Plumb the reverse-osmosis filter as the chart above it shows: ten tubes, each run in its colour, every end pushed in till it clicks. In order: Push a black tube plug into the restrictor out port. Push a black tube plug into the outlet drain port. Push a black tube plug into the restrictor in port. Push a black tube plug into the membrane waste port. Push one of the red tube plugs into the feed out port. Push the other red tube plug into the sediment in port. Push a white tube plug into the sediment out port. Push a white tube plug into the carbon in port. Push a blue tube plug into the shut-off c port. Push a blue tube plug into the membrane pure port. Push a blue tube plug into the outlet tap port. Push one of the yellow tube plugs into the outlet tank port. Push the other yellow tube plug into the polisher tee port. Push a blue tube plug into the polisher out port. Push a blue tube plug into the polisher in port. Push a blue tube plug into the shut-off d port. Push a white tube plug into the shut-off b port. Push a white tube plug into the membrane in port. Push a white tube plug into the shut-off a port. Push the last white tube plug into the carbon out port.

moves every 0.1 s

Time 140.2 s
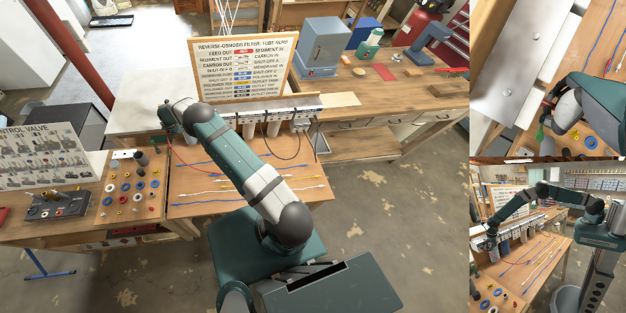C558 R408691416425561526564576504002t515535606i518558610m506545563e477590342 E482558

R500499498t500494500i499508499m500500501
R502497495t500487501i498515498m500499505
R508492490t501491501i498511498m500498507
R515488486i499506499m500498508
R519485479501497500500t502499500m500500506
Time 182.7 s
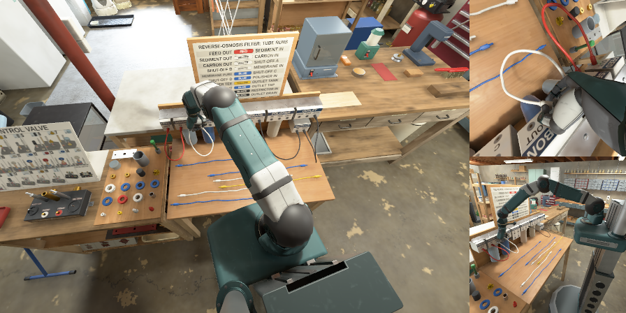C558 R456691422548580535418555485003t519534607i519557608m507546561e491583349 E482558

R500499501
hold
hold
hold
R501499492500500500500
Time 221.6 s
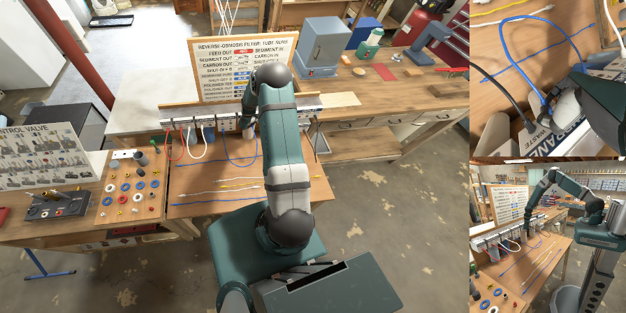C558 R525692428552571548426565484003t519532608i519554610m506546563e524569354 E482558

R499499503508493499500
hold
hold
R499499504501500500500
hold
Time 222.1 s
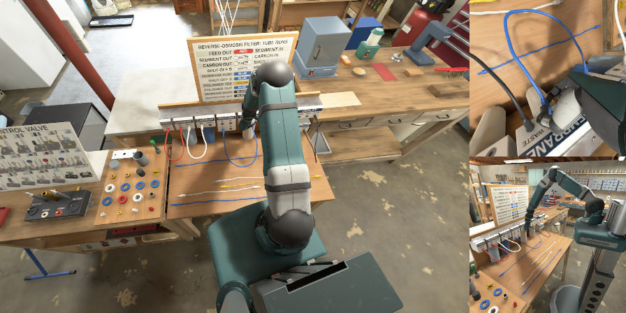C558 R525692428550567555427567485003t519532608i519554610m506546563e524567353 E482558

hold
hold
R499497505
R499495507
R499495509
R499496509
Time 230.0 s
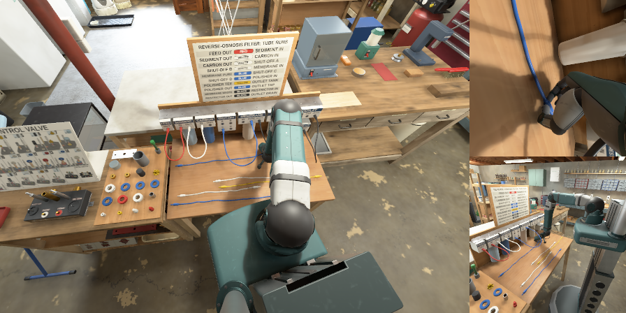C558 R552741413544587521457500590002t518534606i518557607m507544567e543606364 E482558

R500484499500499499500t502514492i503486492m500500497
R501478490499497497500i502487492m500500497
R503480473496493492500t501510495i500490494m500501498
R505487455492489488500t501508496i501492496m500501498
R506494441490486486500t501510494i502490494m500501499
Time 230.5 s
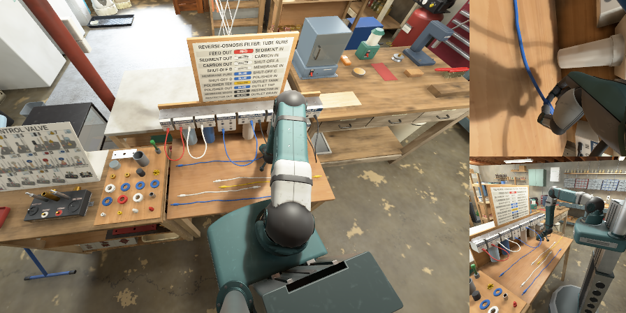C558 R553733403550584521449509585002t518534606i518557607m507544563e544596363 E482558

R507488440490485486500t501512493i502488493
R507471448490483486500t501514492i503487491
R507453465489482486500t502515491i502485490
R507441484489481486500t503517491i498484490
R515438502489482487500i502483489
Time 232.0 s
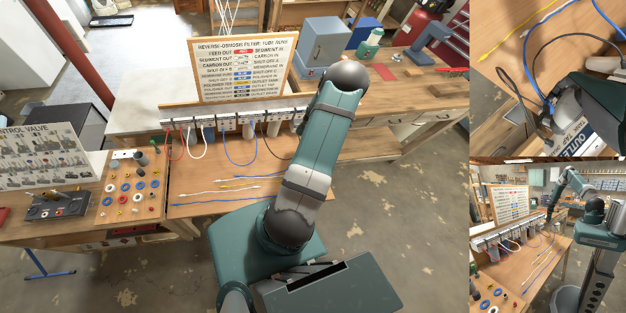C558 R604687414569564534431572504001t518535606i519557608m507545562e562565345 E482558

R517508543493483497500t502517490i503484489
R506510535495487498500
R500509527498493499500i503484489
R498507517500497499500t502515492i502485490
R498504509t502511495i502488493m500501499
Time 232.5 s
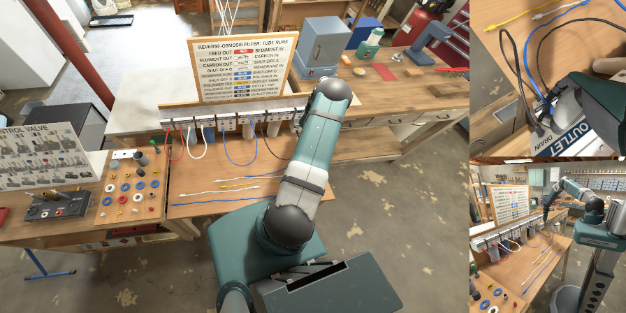C558 R608691430563565542434574485001t518535606i519557608m507545562e564580352 E482558

R499501504t501507497i501492495
Rt501506497
R500500500500500500500
Rm500500501
hold
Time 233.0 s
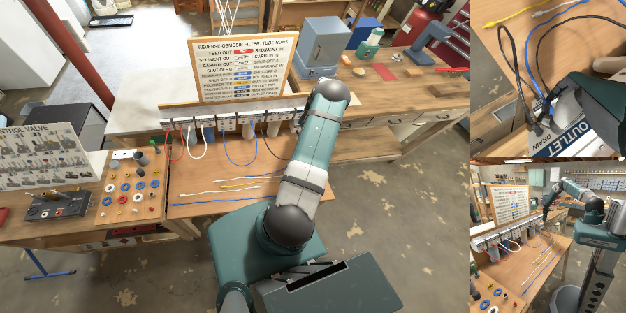C558 R608691431563565542434574485003t518534606i518557608m507546562e564581353 E482558

hold
R498501505496500502500
R497501510492500503500
R498501511494500503500
R499501509
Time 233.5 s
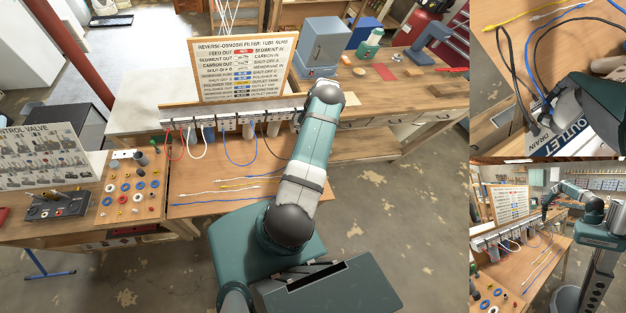C558 R607692434561570538432570480003t519534606i518557607m507546562e564587355 E482558

R499500507500499500500
R499499507
hold
R500500503t500508496
Rt499510495i502490494
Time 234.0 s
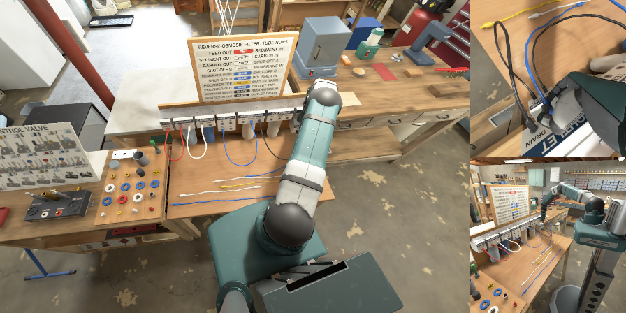C558 R606692437561570538432570480003t519534606i519557607m507546562e564589356 E482558

Rt500512494i503488493
R500499502t500515492i503486491
R500498505t500516491i503484490
R500497507t501517490i504484489
R501497508500499500500
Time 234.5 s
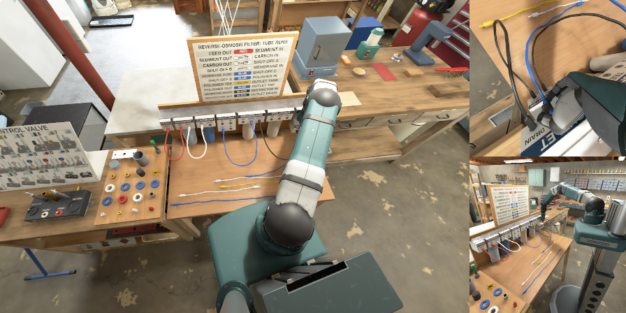C558 R606692438561570538432570479002t519534606i519557607m507546562e564590356 E482558

R501498508t500517491
R501497510
R501497511
R501496512
R502497511t501516490
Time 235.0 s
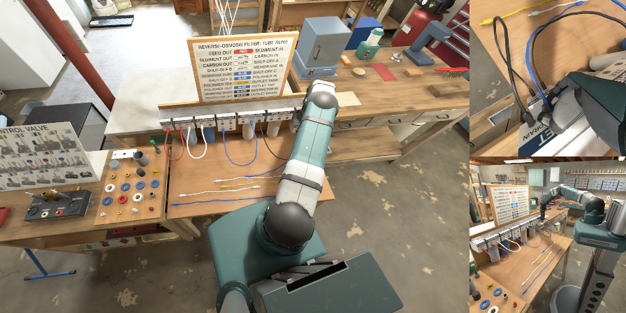C558 R607692440560570538432570478002t519535605i518558607m507546562e564593357 E482558

R502496510
hold
hold
hold
R501497506t500511494i503486492
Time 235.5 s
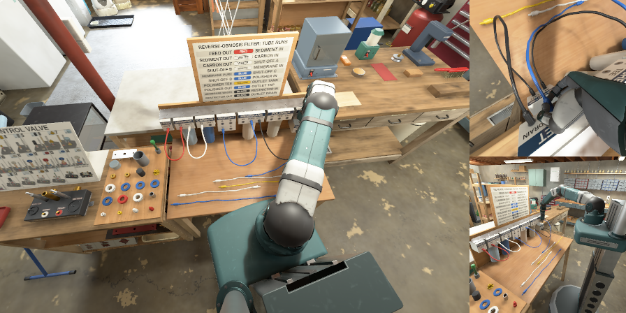C558 R607691440560570538432570478001t520536605i518559607m507546562e564594358 E482558

R501497505t500504498i501495498
R501498503t500499500i500501500
R501498501t500497500i500503500
R500498499t499494501i499504500
R499497496t497490500i498510499m500499505
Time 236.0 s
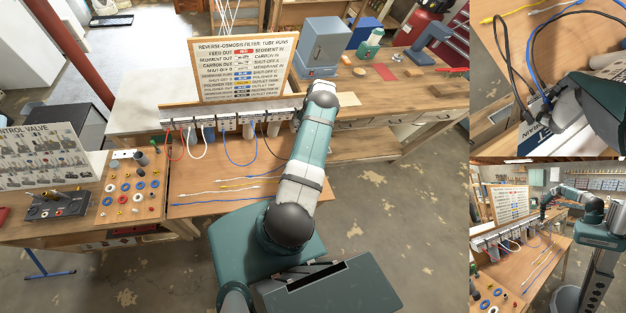C558 R607691439560570539432571479007t520532605i518563608m507546563e564592356 E482558

R495492490t497490502i498510500m500499506
R491487485i499507500m500500506
R492483476500502500500t499497501i500501500m500500506
R496484467501506500500t499499500i500499500m500499505
R501487463505513501500m500499504
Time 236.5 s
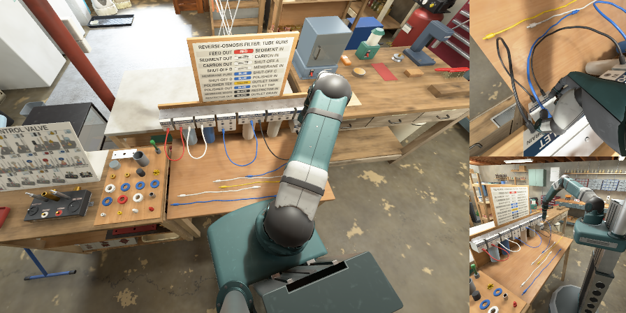C558 R604684428562569537431571484019t517524606i517571607m507544572e562577352 E482558

R504490463508519501500
R506494461510524502500m500500501
R507498458512527502500m500500501
R509504456514529503500
R510511457514530504500
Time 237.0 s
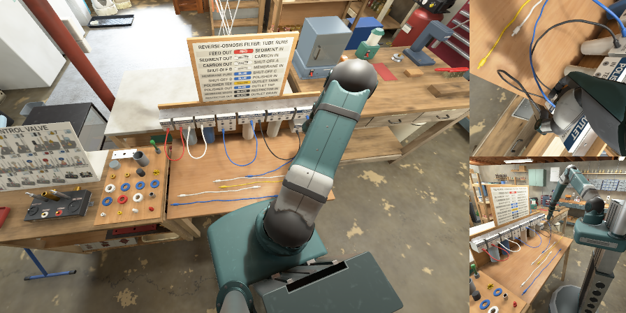C558 R608683406573565520432567532019t517524606i517570607m507544574e563561342 E482558

R511520460514529504500
R512525463515529505500
R512528464516528505500
R512529464516528505500
R512530465517527505500
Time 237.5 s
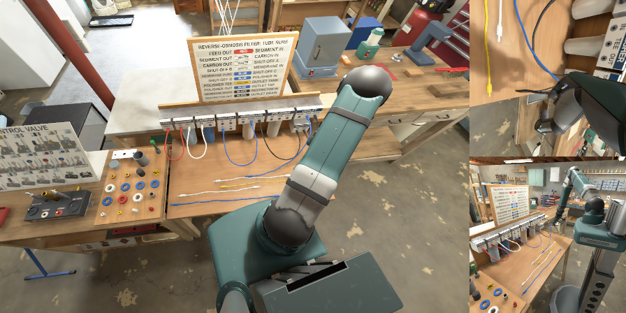C558 R614697387572569500456546577019t517524606i517570607m507544574e571563339 E482558

R512531466518527505500
R511533469518526506500
R510534473518525506500
R508534478517521505500
R506533484515518504500
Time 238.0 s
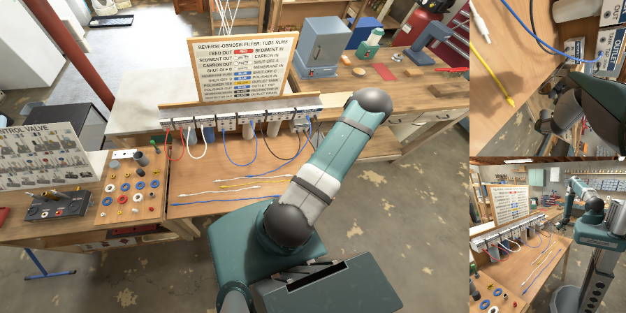C558 R618714373563577493492515599019t517524606i517570607m507544574e582577340 E482558

R504530490513514504500
R502526494511511503500
R501522497508507502500
R500518499505504501500
R500512500
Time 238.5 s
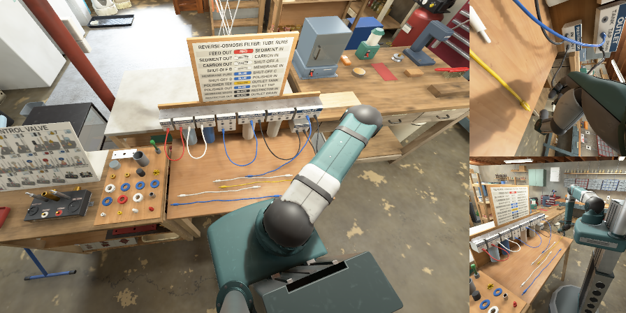C558 R619726370558581496507500600019t517524606i517570607m507544574e588592341 E482558

hold
R500501500
hold
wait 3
R503510500500501500500t500505500i500495500
R506520500
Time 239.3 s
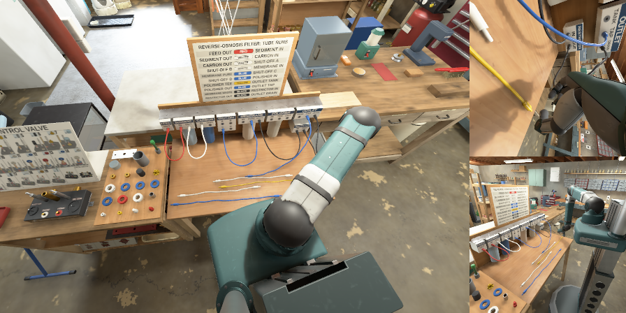C558 R620728371559581496507500600017t517524606i517570607m507544574e588595342 E482558

R508527499500501500500i501495500
R508527499500501500500i501495500
R504523499i501495500
R501517500t500497500i500495500
R500510500t500496500i500495500
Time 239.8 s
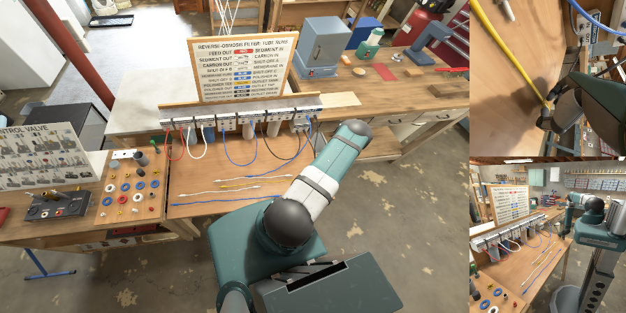C558 R622740370559581495509500600009t517528606i518561608m507544574e590607342 E482558

Ri500495500
R499501500500500500500i500496500
Ri500496500
Ri500496500
Ri500496500
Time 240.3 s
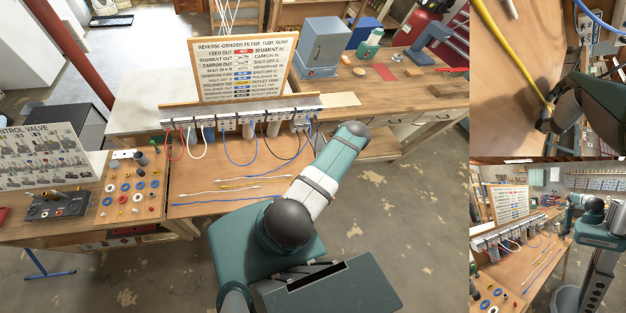C558 R623741371559581495509500600010t517525606i519556607m507544574e590608342 E482558

Ri500496500
R500501499i500498500
Rt501505499i501497499m500500499
Rt501512496i502491495m500500497
Rt502518493i503486490
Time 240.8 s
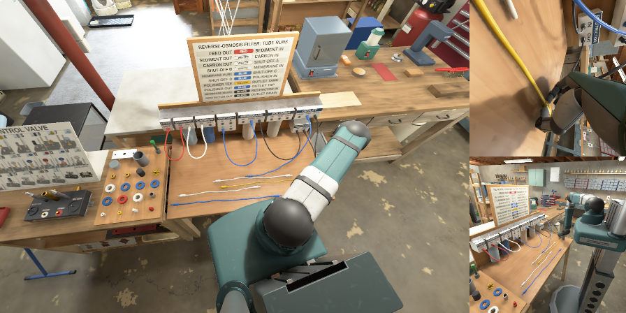C558 R623741371559581495509500600005t518529606i519554607m507544573e590608342 E482558

Rt501517492i503484488m500500497
Rt501518491i504480487m500500497
Rt501517490m500500497
Ri504480486m500500497
Rm500500497
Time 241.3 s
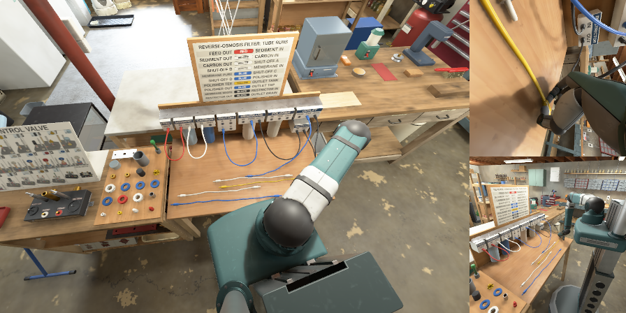C558 R622741371559581495509500600003t518531608i519555609m507544568e590608342 E482558

hold
Rm500500497
hold
R501501500
R501491499i505479484m500501498
R501480498498499499500
R499471491493495497500t500514490i504480485m500501498
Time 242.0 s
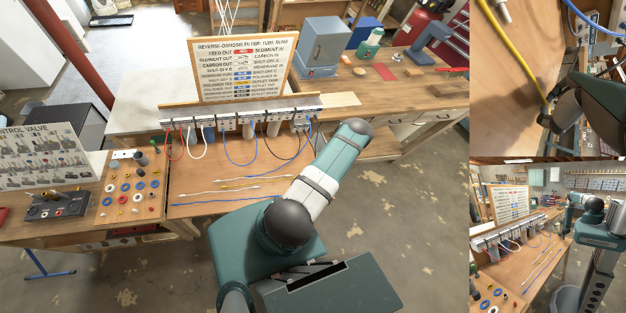C558 R622737370559581495508501600003t519532608i518555609m507545563e590604341 E482558

R497467484488491495500t499510493i504484489
R492460486485486493500t498506495i503486491
R488452494483481492500t498508494i503485490
R483447504481477492500t499510493i504483488
R480446513481474492500t499512491i504482486
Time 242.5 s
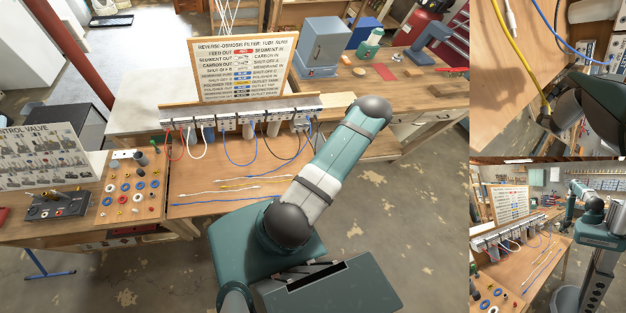C558 R618715366570571493482527595004t519532608i519555609m507545562e585579339 E482558

R479452524481471492500t499514490i505480484
R479460534482470492500t499516489i505479483
R480469543483469492500
R480474548484469492500
R479477550485468492500i505479484
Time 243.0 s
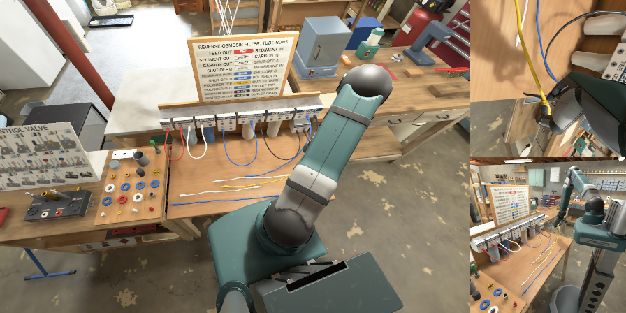C558 R608695384578561514445557561004t519532608i519555609m507545562e569561339 E482558

R479478550485468492500
R480481552486469493500
R482485552487470493500
R485493551488472494500
R488500547490475494500
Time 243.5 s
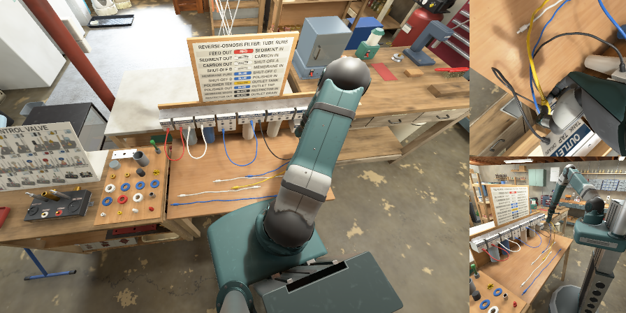C558 R599687411571557541434574510003t519532608i519555609m507545562e560562344 E482558

R491505540492479495500
R494508533494483496500
R496509527496489498500
R497508522498494499500t498515490
R498505514t497511492i504482486
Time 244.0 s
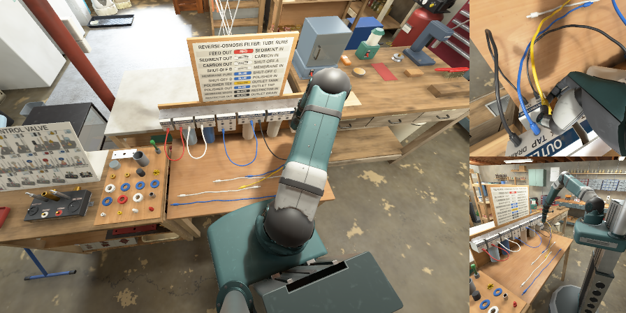C558 R596690428562559552438578486003t519532608i519555609m507545562e558572351 E482558

R498502506t496507495i503486490m500500499
R499500502t496504496i503487491
Rt496504496
Rm500500501
hold
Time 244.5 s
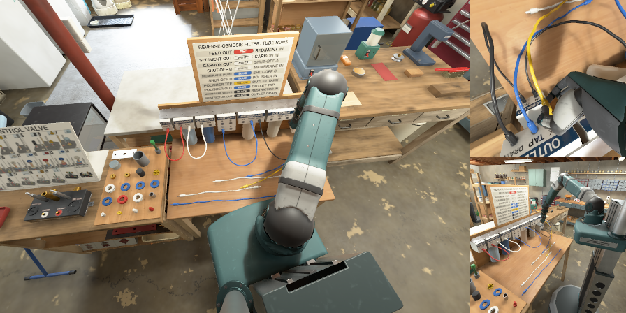C558 R595691430561559553439578486003t518532607i518555609m507545561e558574352 E482558

hold
hold
R499501505499502501500
R499502510498503502500
R498501511498502502500
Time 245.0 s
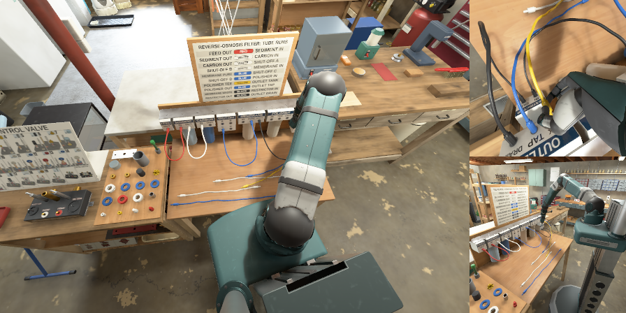C558 R595691432562560551437576486003t517532607i518555609m507545562e558576353 E482558

R499500509
R499500508
R499500507500499500500
R499500505
Rt498506496i504484489
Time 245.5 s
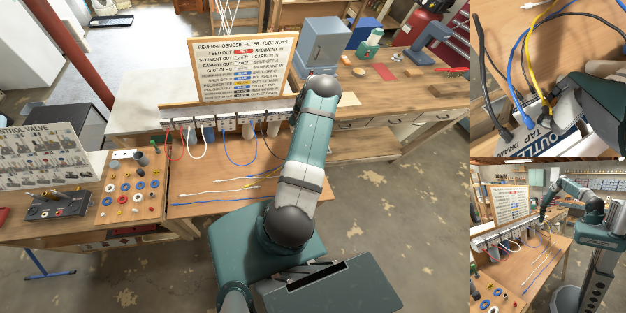C558 R594692436561561550437576485003t517532607i518555609m507545562e558578354 E482558

Rt498508495i504483487
Rt498510494i504481486
Rt498512492i504480484
Rt498513491i505479483
Rt499515490i505478481
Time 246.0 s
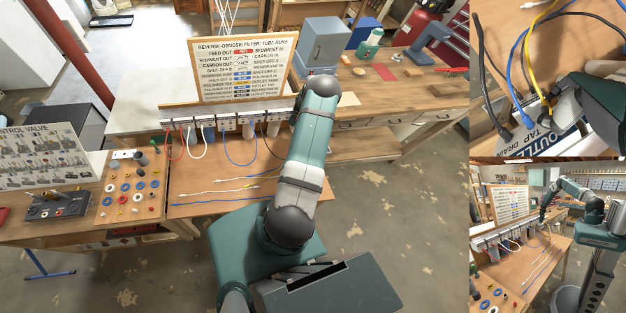C558 R594691436561561550437576485003t518532608i519555609m507545562e558578354 E482558

R500499503
R500499505i505479482
R500498508
R500497508
R500496509
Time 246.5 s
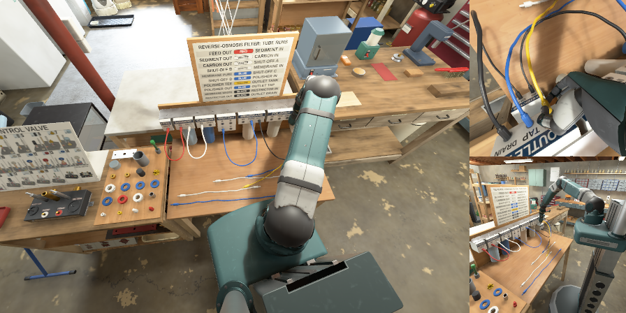C558 R594691437561561550436576485003t518532608i519555609m507545562e557579355 E482558

R501496511
R501495512501499499500
R502495512t501516489i504480485
R502495513
hold
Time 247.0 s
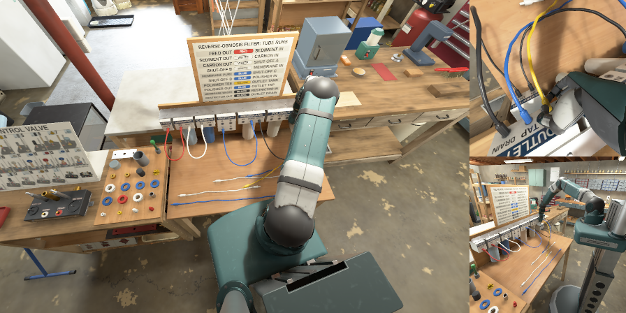C558 R595691439561561551437576484002t520534606i519556609m507545562e558581356 E482558

hold
hold
hold
R501496506t500512495i503483490
R501497504t500504498i501494497
R501497503t500499500i500501500
